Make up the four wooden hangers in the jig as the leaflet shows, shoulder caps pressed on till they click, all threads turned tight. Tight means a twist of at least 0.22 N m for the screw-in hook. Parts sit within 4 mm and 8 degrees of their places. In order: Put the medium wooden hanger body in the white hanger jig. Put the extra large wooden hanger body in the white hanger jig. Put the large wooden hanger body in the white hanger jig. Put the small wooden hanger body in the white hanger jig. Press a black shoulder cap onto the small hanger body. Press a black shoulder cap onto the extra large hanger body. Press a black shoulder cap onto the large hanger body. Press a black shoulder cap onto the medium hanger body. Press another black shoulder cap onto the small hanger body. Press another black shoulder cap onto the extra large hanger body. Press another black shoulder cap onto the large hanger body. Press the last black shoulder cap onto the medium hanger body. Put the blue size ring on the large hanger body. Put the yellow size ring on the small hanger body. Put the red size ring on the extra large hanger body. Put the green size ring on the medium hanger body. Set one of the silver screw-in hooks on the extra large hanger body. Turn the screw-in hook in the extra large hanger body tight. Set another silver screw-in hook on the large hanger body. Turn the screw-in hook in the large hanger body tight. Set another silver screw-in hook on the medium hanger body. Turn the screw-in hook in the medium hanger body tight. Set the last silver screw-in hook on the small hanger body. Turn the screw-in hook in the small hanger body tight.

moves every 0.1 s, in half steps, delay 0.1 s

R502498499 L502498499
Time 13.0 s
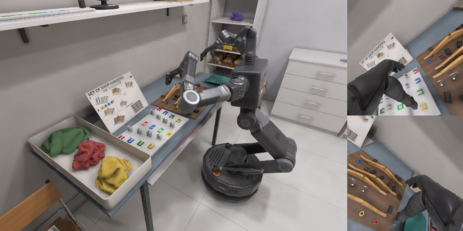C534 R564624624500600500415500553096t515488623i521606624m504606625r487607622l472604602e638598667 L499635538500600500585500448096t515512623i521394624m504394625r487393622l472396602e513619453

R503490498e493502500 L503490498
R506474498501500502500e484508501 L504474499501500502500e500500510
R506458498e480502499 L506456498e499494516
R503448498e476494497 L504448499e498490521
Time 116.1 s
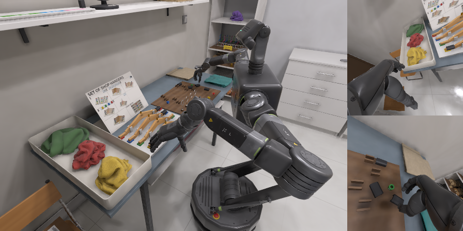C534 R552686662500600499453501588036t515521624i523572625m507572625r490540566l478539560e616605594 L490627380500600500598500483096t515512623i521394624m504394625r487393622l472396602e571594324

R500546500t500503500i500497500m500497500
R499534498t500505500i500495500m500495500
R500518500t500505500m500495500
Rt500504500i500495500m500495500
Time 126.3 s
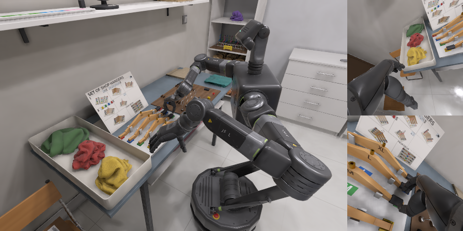C534 R488677527499600500421499561036t515521624i524572625m507572625r490540566l479539559e545612579 L489627380500600500598500483096t515512623i521394624m504394625r487393622l472396602e571594324

R531454583500522500500e564476543
R534474598500522500500e573482542
R536494601499522498500
R536504601499522498500
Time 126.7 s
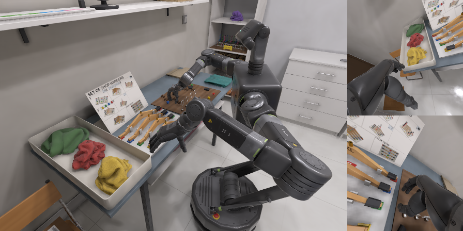C534 R495669544499600500431499573036t515521624i524572625m507572625r490540566l479539559e557605587 L489627380500600500598500483096t515512623i521394624m504394625r487393622l472396602e571594324

R538510600502522499500
R536512601502522499500
R535514600500522500500
R536514601500522500500
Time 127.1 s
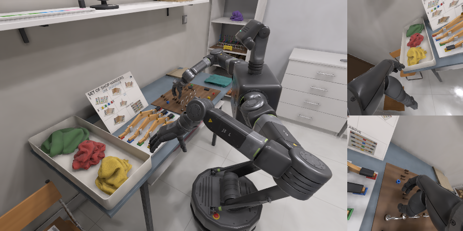C534 R502671565500600500444500583036t515521624i524572625m507572625r490540566l479539559e574606594 L489627380500600500598500483096t515512623i521394624m504394625r487393622l472396602e571594324

R538514600500522500500
R537512599502520499500
R535514600502520499500
R535514600500522500500
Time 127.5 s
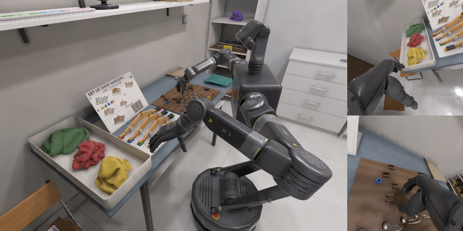C534 R510674586500600500457500590036t515521624i524572625m507572625r490540566l479539559e589606597 L489627380500600500598500483096t515512623i521394624m504394625r487393622l472396602e571594324

R535514600500522500500
R537512599500522500500
R535512600500522500500
R535512600502522499500
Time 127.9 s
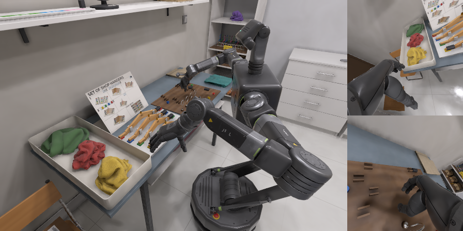C534 R518677607500600500472500596036t515521624i524572625m507572625r490540566l479539559e599606597 L489627380500600500598500483096t515512623i521394624m504394625r487393622l472396602e571594324

R534514598502522499500
R537512599500522500500
R537514599500522500500
R534512598500520500500
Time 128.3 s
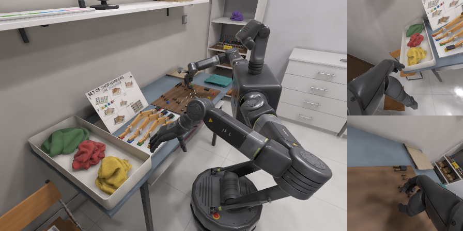C534 R526681631500600499490501599036t515521624i524572625m507572625r490540566l479539559e603606596 L489627380500600500598500483096t515512623i521394624m504394625r487393622l472396602e571594324

R532512592502520499500
R529510580503518501500
R523506565503514501500
R516504547500510500500
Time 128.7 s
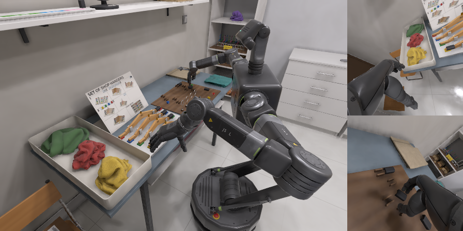C534 R533683648500600499502501600036t515521624i524572625m507572625r490540566l479539559e601606597 L489627380500600500598500483096t515512623i521394624m504394625r487393622l472396602e571594324

R509502528500506500500
R502500511
hold
R499498498
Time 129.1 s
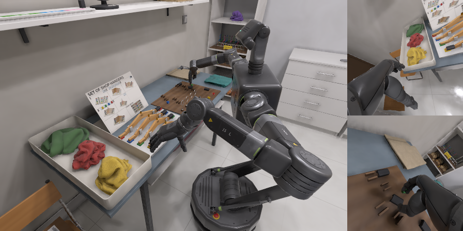C534 R534683652500600499505501600036t515521624i524572625m507572625r490540566l479539559e600607597 L489627380500600500598500483096t515512623i521394624m504394625r487393622l472396602e571594324

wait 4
R498498497
hold
hold
hold
R499520498
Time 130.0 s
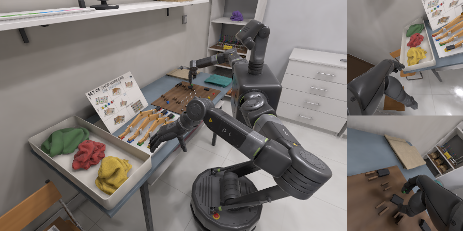C534 R534683651500600499505501600036t515521624i524572625m507572625r490540566l479539559e600607597 L489627380500600500598500483096t515512623i521394624m504394625r487393622l472396602e571594324

R501540497
R499548498
R499544498t500503500i500498500m499498500
R499534498t500505500i500496500m499496500
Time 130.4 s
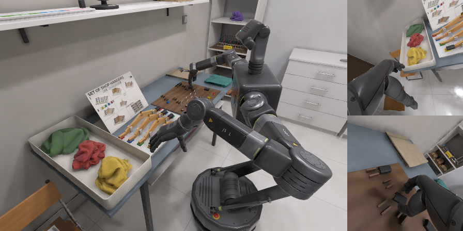C534 R534690651500600499505501600036t515521624i524572625m507572625r490540566l479539559e598608597 L489627380500600500598500483096t515512623i521394624m504394625r487393622l472396602e571594324

R500518500i500496500m500496500
Rt500504500i500496500m500496500 L499500498
R499500498t500504500i500496500m500496500
Rt500504500i500496500m500496500
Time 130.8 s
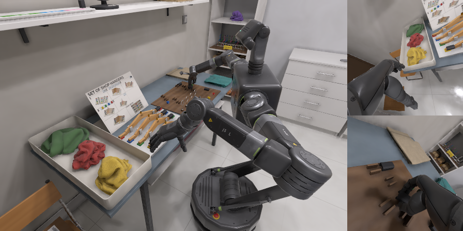C534 R534695651500600499505501600026t515526624i524567625m506567625r490540566l479539559e596609597 L489627380500600500598500483096t515512623i521394624m504394625r487393622l472396602e571594324

Rt500499500i500496500m500498500
Rt500504499i500499499
Rt501511497i499497499m500496498r500500497l500500498
Rt502518495i499494498m500494497
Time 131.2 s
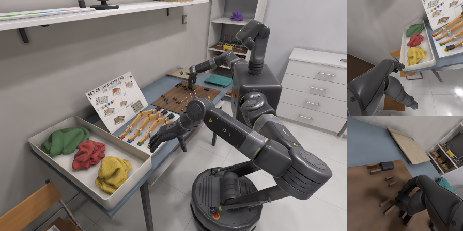C534 R534695651500600499505501600024t515526624i524565625m506565625r490540566l479539559e596609597 L489627380500600500598500483096t515512623i521394624m504394625r487393622l472396602e571594324

Ri499493498m500493497r500500497l501500497
Ri499492498m499492497r500500497
R499486498t501515496r500500497l501501498
R499464498500498500500r500500497l500500498
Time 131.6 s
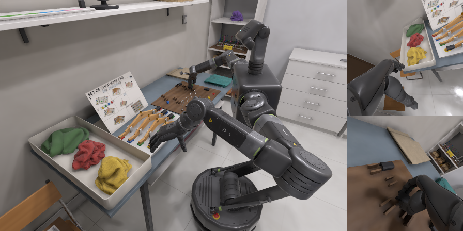C534 R534695651500600499505501600021t516529624i524565625m506565625r490540563l479539556e596609597 L489627380500600500598500483096t515512623i521394624m504394625r487393622l472396602e571594324

R496440491500494500500r500500497l500500498
R493422473502488499500
R487422446502482499500r500501497l500501498
R480434422500480500500
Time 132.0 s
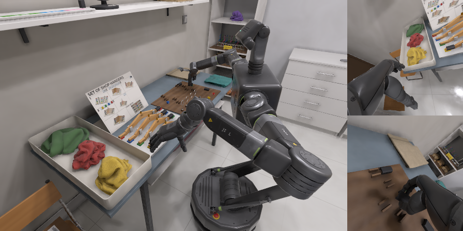C534 R533684649500600500500500600021t515529624i523565625m506565625r490540559l479540554e602607597 L489627380500600500598500483096t515512623i521394624m504394625r487393622l472396602e571594324

R476452405500480500500
R474466396499480498500r499501499l500501499
R471476391497480499500
R471484391497480499500
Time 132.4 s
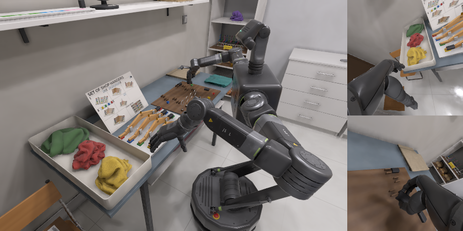C534 R529673630500600501486499599021t515529624i523565625m506565625r490541557l479541552e608604596 L490627380500600500598500483096t515512623i521394624m504394625r487393622l472396602e571594324

R473488390500480500500i499492498r500501499l500501499
R473490390500480500500
R472488393497480499500
R471488391497480499500
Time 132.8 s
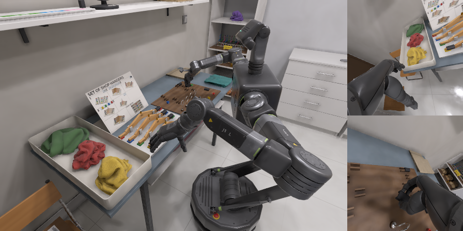C534 R523670608500600501472499596021t515529624i523565625m506565625r490542556l478542551e607604596 L489627380500600500598500483096t515512623i521394624m504394625r487393622l472396602e571594324

R473488390499480498500
R473490390499480498500
R473490390499478498500e438506502
R472488393500480500500
